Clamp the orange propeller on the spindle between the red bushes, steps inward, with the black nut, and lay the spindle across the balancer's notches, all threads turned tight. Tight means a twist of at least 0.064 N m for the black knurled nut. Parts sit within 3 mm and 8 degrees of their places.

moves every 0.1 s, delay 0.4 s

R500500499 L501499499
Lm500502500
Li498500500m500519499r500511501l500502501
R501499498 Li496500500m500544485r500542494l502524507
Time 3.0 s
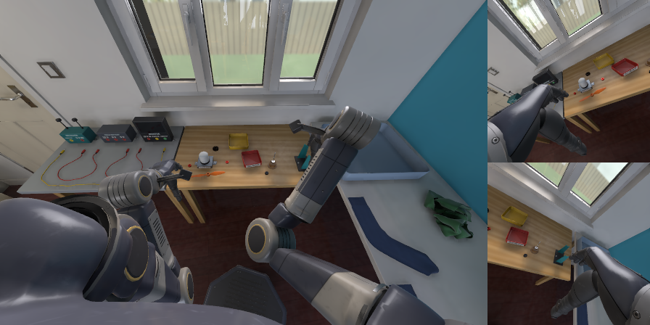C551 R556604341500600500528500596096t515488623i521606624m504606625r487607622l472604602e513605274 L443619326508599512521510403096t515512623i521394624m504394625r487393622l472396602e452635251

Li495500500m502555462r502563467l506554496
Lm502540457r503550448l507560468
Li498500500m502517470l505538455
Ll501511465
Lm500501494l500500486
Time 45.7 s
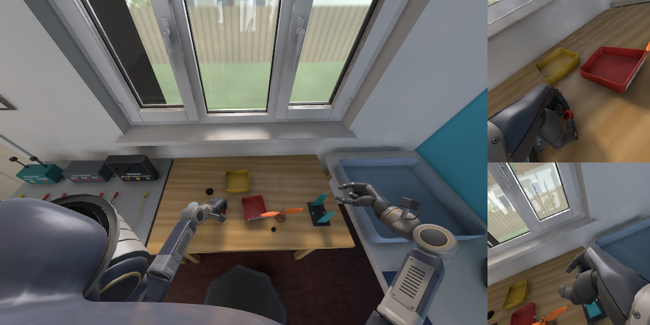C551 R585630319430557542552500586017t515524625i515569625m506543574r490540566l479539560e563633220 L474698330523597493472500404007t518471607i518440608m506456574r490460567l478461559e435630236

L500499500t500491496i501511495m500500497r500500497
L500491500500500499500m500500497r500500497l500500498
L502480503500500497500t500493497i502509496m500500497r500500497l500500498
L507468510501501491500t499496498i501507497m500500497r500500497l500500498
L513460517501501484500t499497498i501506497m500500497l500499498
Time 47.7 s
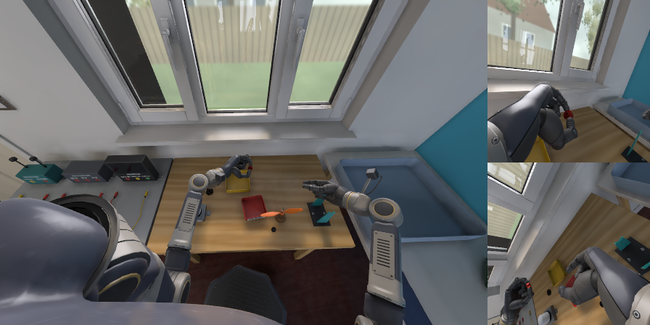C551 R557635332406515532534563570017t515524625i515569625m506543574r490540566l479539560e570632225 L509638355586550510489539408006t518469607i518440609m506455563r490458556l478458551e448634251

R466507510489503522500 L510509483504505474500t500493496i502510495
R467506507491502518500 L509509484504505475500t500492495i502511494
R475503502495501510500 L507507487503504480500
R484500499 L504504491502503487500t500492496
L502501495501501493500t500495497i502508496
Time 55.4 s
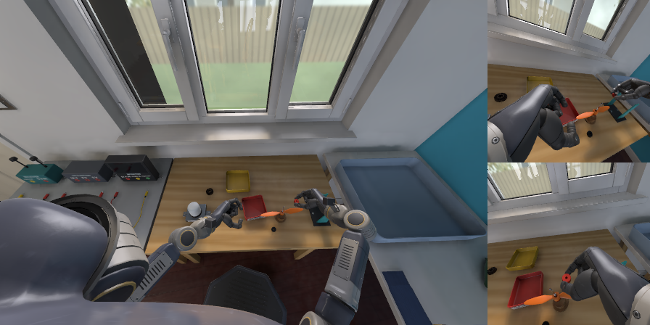C551 R554658324435574518530503595005t515533624i515561625m507545563r490543556l478542551e537633228 L498657310582557498498500400019t517477606i517428608m506457574r490460566l479460559e412613222

Rt501514496
hold
R501500499
hold
hold
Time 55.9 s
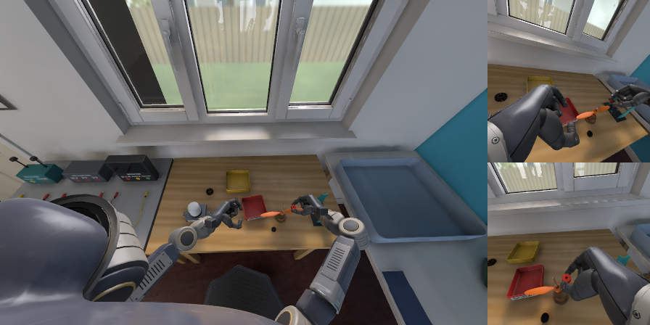C551 R551663321438577517527500596005t515533624i515561625m507545563r490543556l478542551e526631229 L497657310582557498498500400019t517477606i517428608m506457574r490460566l479460559e412613222

L501500499
hold
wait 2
R495499501
R489499502
R484499503501500500500
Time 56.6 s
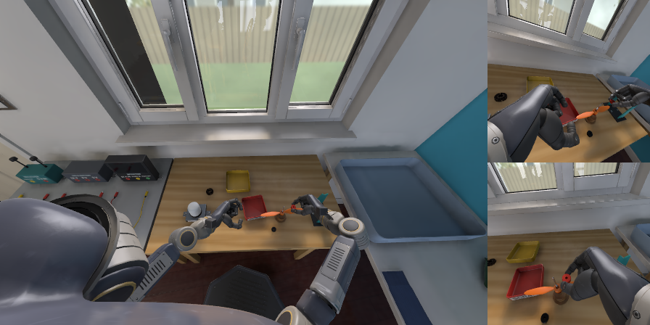C551 R551663321438577517528501596005t515533624i515561625m507545563r490543556l478542551e527631229 L498657310582557498498500400019t517477606i517428608m506457574r490460566l479460559e412614222

R483500504
R486500503
R490500502
R495502501
R499504500
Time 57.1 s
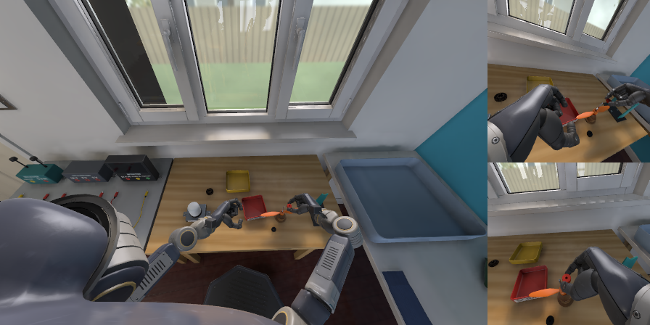C551 R546663322438577518528500596005t515533624i515561625m507545563r490543556l478542551e524630229 L498657310582557498498500400019t517477606i517428608m506457574r490460566l479460559e412614222

R500506499
R501508499e496499502
R501510498e496499502
R502512497
R502511498500500499500
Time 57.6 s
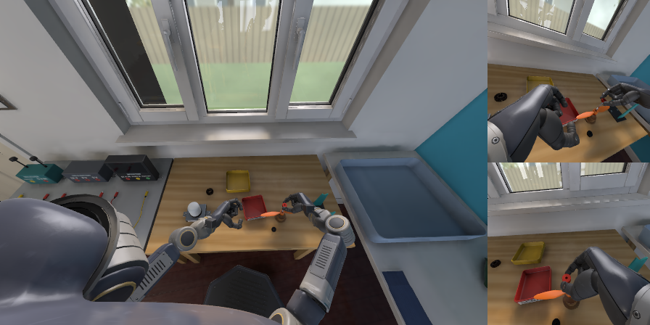C551 R543664324438577518528500596005t515533624i515561625m507545563r490543556l478542551e521629229 L498657310582557498498500400019t517477606i517428608m506457574r490460566l479460559e412614222

R502510498
R501511499
R501512501
R501511501
R501509500
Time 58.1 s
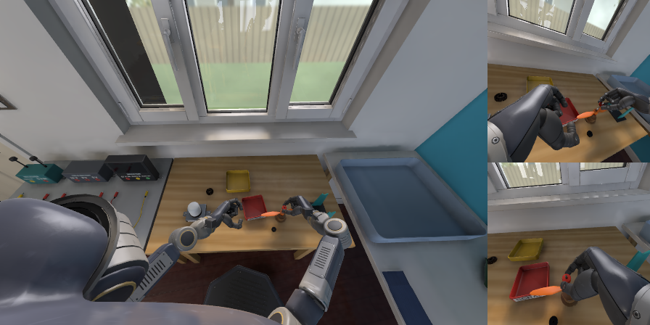C551 R544671323439577518528500596005t515533624i515561625m507545563r490543556l478542551e521628229 L498657310582557498498500400019t517477606i517428608m506457574r490460566l479460559e412614222

R500507499
R500506498
R500506498
R500506499
R500504499
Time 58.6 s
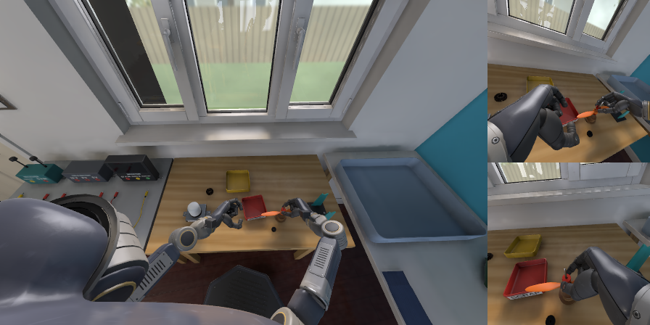C551 R544676324439577518528500596005t515533624i515561625m507545563r490543556l478542551e522629229 L498657310582557498498500400019t517477606i517428608m506457574r490460566l479460559e412614222

R500502499
R500501499
hold
hold
R500500499t500508498i501492498
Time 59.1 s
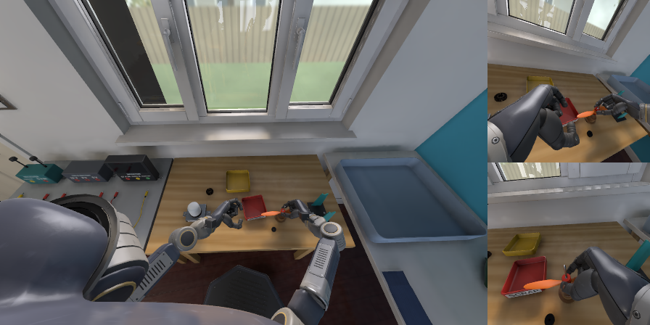C551 R544678323439577518528500596005t515533624i515561625m507545563r490543556l478542551e523629229 L498657310582557498498500400019t517477606i517428608m506457574r490460566l479460559e412614222

R500499499t499500500i500499500
Rt500498500i500501500
R500500499t500497500i500503500
R500503499t500497500i500504500
R501506499t500494500i500506500m500500502r500499502l500499501
R501507499501500501500t500495500i500504500m500497504r500497503l501498505
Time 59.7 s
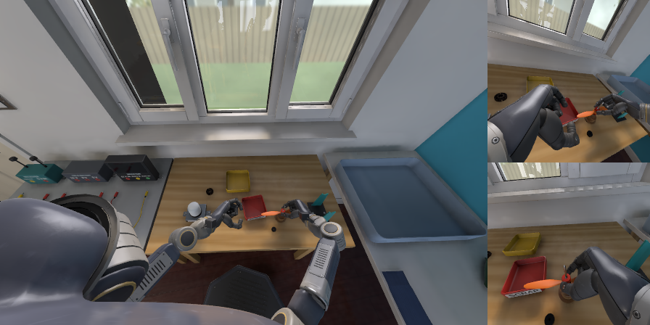C551 R544678323439577518528500596007t515531625i515562626m507545563r490543556l478542551e523629229 L498657310582557498498500400019t517477606i517428608m506457574r490460566l479460559e412614222

R501506499m500499509r500499505l500499504
R501504499500500500500m500499507r500499503l501498504
Rm499501506r500500502l500499504
Rr500500502l501499504
R500499499r500500502
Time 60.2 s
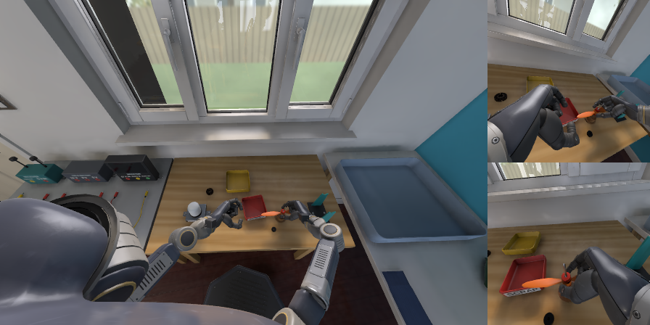C551 R544681323438576518528499596015t515525625i515568626m507543566r490541558l478540554e523630229 L498657310582557498498500400019t517477606i517428608m506457574r490460566l479460559e412614222

Rm500500501r500500502
Rr500500502l500500501
Rr500500502
R499499499r500500502
Rm500501501
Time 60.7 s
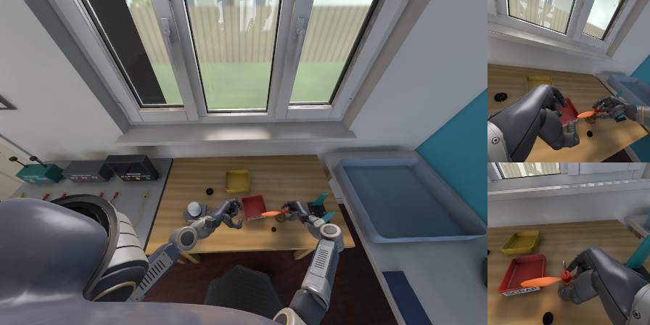C551 R544682323438577518528500596016t515525625i515569626m506543573r490541563l479539559e524630229 L498657310582557498498500400019t517477606i517428608m506457574r490460566l479460559e412614222

Rr500499501
hold
hold
R501500499t500506500i500494500
hold
R501500500t500506500i500494500
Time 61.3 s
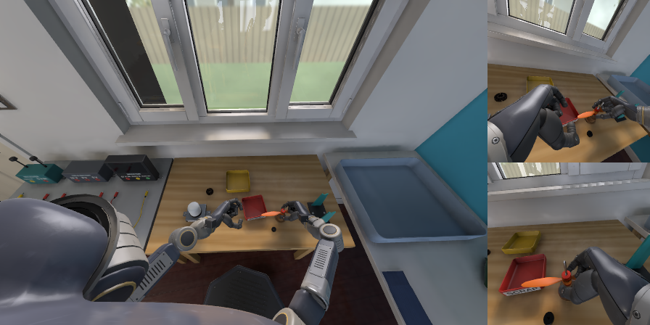C551 R544681323438577518528500596017t515525625i515569626m506544574r490540566l479539560e524630229 L498657310582557498498500400019t517477606i517428608m506457574r490460566l479460559e412614222

Rt500505500i500493500e498499503
Rt500501499i500497499
R499500498t500506498i501494498m500500499l500500499
R499500497t501511497i502491497m500500497r500500497l501500498
Rt501513496i502489496l501500497
R499499499m500500497r500500497
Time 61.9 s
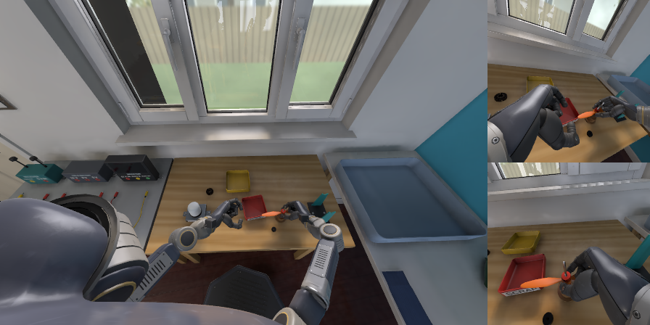C551 R544682323438577518528500596008t515530625i515563626m506544574r490540566l479539560e524630229 L498657310582557498498500400019t517477606i517428608m506457574r490460566l479460559e412614222

R499499500i501488496m500500497r500500497l501501497
R501500500t501512497m500500497r500500497
R504500499m500500497r500500497l500500498
R502500499m500500497r500500497l500500498
hold
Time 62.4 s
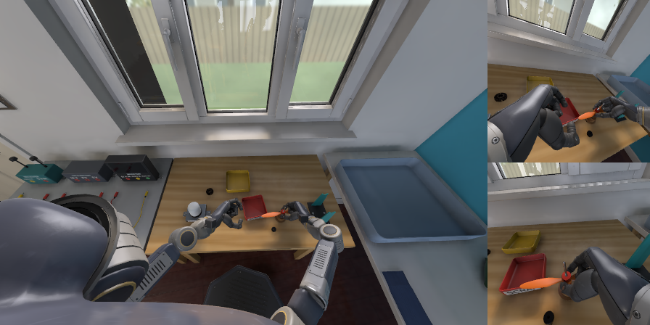C551 R543682323438577518528500596006t515531624i516562625m506544571r490540563l479539557e522629229 L498657310582557498498500400019t517477606i517428608m506457574r490460566l479460559e412614222

Rm500500497r500501498l500501498
R499499499
Rm500500497
Rr499501499l500501499
hold
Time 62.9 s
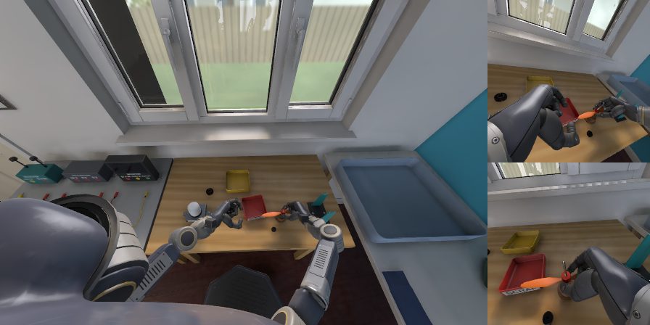C551 R544682323438577518528500596007t515531624i515562625m506544567r491540559l479540553e523629229 L498657310582557498498500400019t517477606i517428608m506457574r490460566l479460559e412614222

Lt500501501i500500501
Rm500501499r500502499l500501499 Lt501505508i500494510m500499510
Lt501516516i501481516m499489531
Lt501527516i503471514m499460547
Lt501528508i506476505m500447538
Lt499519501i504490500m501456517
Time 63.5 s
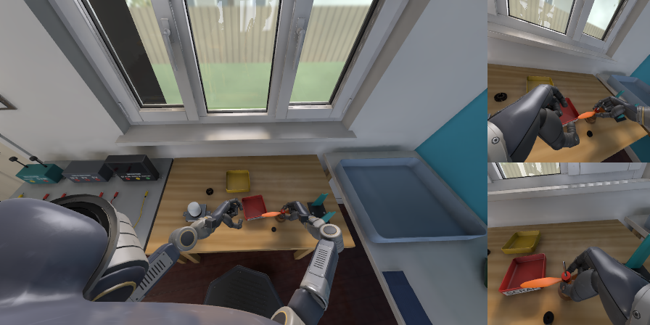C551 R544682323438577518528500596007t515531624i515562625m506544563r490541557l478541551e523629229 L498657310582557498498500400020t517478607i517428609m506457575r490460566l479460559e412614222

Lt497508499i504495499m501474502
Lt497503499m501486499
hold
Lm500497500
Rt500507498i501493498 Lt500493501i500508501m500510500
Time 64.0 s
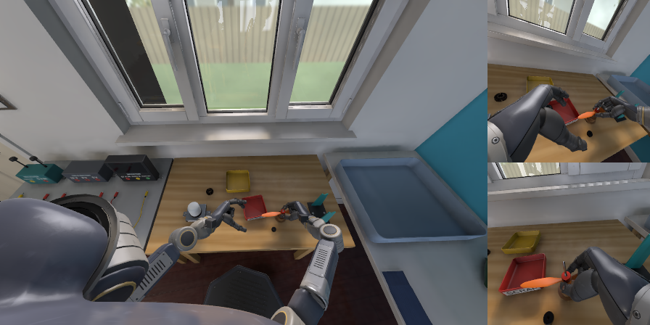C551 R544682323438577518528500596007t515531624i515562625m507545563r490543556l478542551e523629229 L498657310582557498498500400095t517511623i522397625m506404626r490460566l479460559e412614222

Rt500501500i500499500 Lt500485501i500512501m500513500
Rt500499500i500501500 Lt500484501i500513500m500513500
Rt500497500i500503500 Lt500487500i500512500m500513500
Rt500496500i500503500 Lt500487500i500513500m500512500
Rt500493500i500506500m500500502r500499502l500499501 Lt500486500i500513500m500512500
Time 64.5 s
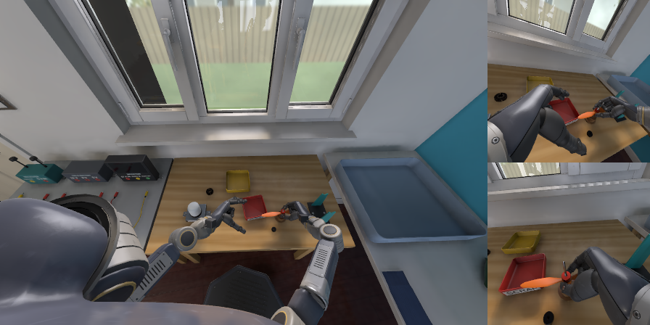C551 R544682323438577518528500596008t515531624i515562625m507545563r490543556l478542551e523629229 L498657310582557498498500400093t515508624i523399625m506400625r490460566l479460559e412614222

Rt500495500m500499505r500500504l500498504 Lt500487500i500512500m500512500
Ri500504500m500500506r500499503l501497504 Lt500494500
Rm500500506r500498506l501499505 Lt500497500i500502500m500501500
Rm500500503 Lt500501500i500502500m500501500
Rm500500502r500499505l500500503 Lt500497500i500504500m500504500
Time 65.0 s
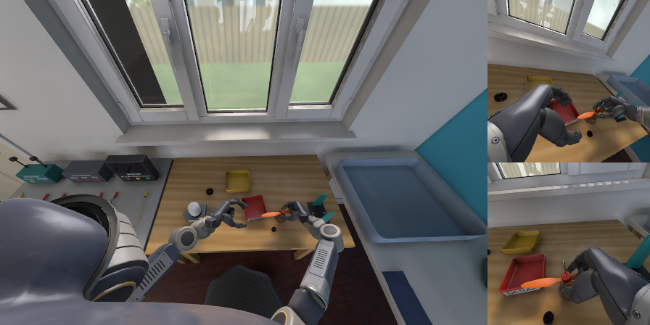C551 R544682323438577518528500596017t515525625i515568626m507545564r490542557l478541551e523629229 L498657310582557498498500400050t515485624i523420625m506420625r490460566l479460559e412614222

Rm500500502r500500502 Li500502500m500503500
Rr500500502l500500502 Lt500498500i500502500
Rm500500502 Lt500496500i500502500m500501500
Lt500490498i500506499m500505499r500499498l500500498
Rm500500502 Lt500498500i500501500m500501500r500499500l500501500
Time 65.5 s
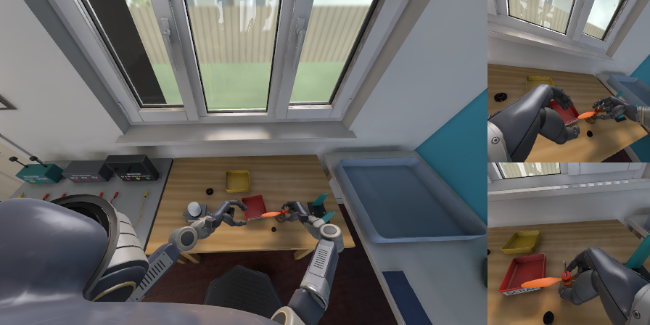C551 R544682323438577518528500596019t515523625i515571626m507545570r490540564l479540557e523629229 L498657310582557498498500400039t515480624i523427625m506426625r490460566l479460559e412614222

R503497499 Lt500503500i500499500r500500501
R509491497m500499501
R516484491501502502500
R521479483502504505500
R523478473504507509500
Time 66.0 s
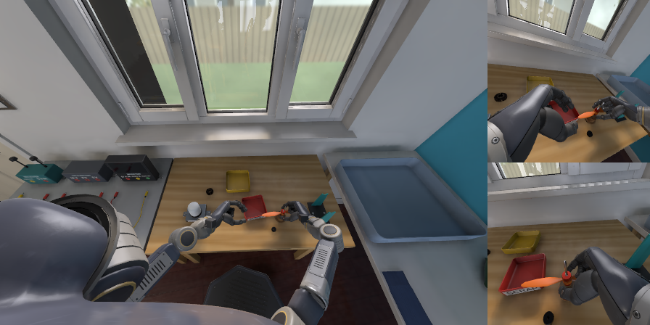C551 R544682323438577518528500596019t515523625i515571626m507544573r490540566l478540559e523629229 L498657310582557498498500400027t515473624i523431625m506430625r490459565l478461559e412614222

R523482460506512514500e476488511
R521484452507515515500e472485515
R519484449506516511500e474484515
R519484448503517506500e478485515
R518484448501517503500
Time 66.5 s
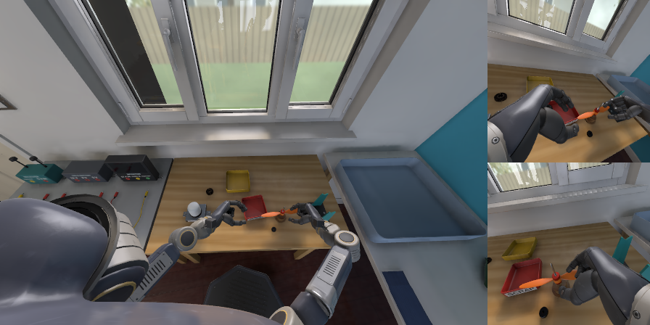C551 R554672314433569527536498593019t515523625i515571626m507544574r490540566l478540559e517627231 L498657310582557498498500400033t515477624i523430625m506429625r490460566l478461559e412613222

R517484450500516501500e487490504
R517484452499516501500e492493502
R515486457499514501500e496496503
R512489467499510501500e498499499
R508493480499506501500e499500495
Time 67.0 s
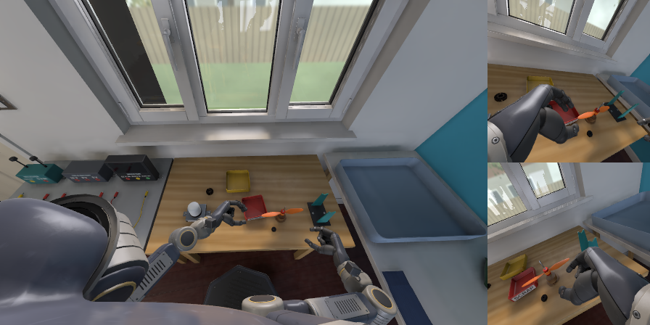C551 R563664290436557552562498579019t515523625i515571626m507544574r490540566l478540559e507620238 L498657310582557498498500400033t515477624i523430625m506429625r490460566l478461559e412614222

R504497491500503501500e500500496
hold
R500501500500500500500
hold
hold
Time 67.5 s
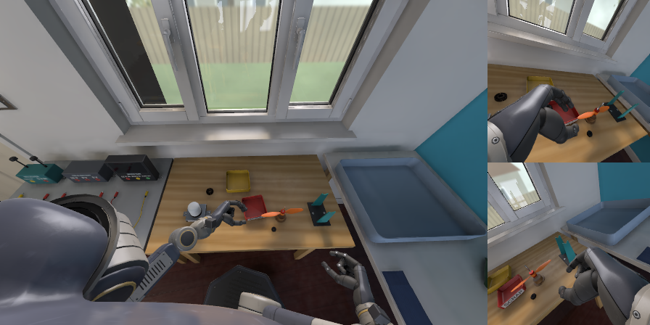C551 R570657271449558563578500563019t515523625i515571626m507544574r490540566l478540559e504618238 L498657310582557498498500400033t515477624i523430625m506429625r490460566l478461559e412614222

hold
hold
R501500500
hold
R501500499
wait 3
